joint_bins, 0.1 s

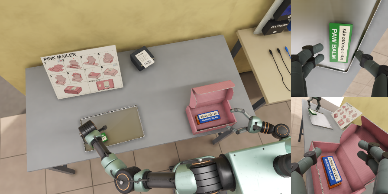R joints -41 12 131 83 -52 -22, 321 -68 1003, 51 83 -21, 78 -35 51, 72, tips 0 -45 146, 12 44 147, -12 44 147. L joints 8 56 59 56 -79 -9, 397 664 857, 2 2 -100, -96 -29 -2, 62, tips 0 40 145, 12 -39 147, -12 -39 147. Torso joints 788. Base. Camera 67 455 2185, 37 -8 -93, -20 -98 1

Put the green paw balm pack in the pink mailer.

128 128 128 128 128 128 146 128 128 128 128 128 128 128 128 128 130 125 122 125 132 125 118 128 125 128 128 131 128 128 130 128 128 128 128 128
